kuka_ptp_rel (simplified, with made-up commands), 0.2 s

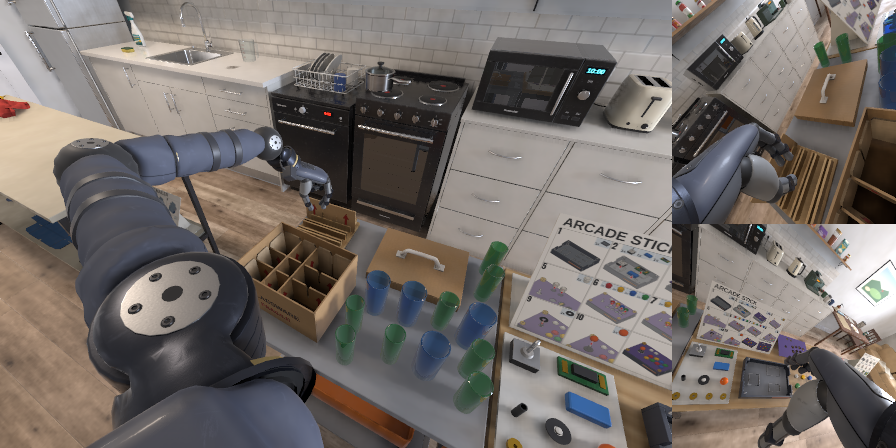R joints 108 57 -68 122 -95 101 -118, 451 -217 1270, 0 0 -100, 100 0 0, 96, tips 15 -12 123, 21 106 124, 4 106 125, -13 107 122, -28 104 102. L joints 86 101 -100 88 113 -44 -35, 418 603 988, 0 -1 -100, -98 19 0, 19, tips 15 -30 125, 24 -64 126, 6 -64 126, -10 -40 66, -22 -39 60. Torso joints 756. Base. Head 54 42. Camera 99 68 1474, 43 60 -67, 81 -58 0

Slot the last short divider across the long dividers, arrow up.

L: PTP_REL {A1 -1.45, A2 -2.74, A3 1.33, A4 -2.65, A5 -5.34, A6 2.08, A7 10.92}
L: GRIP(18.7)
